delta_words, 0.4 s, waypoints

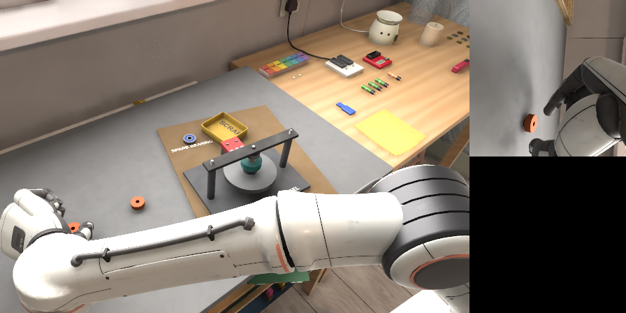R -280 602 396, 13 67 73, -98 -1 18, 27, tips 21 33 176, 21 99 178, 9 62 96, -14 57 86, -31 57 78. Base. Camera 641, 5 70 71, 100 -7 0

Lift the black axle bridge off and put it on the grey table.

R right 8 up 24 away 4 tipnear 15 cw 9 tipleft 7 close 2t500501500i500500500m500500510r500500506l501499506 B500500500
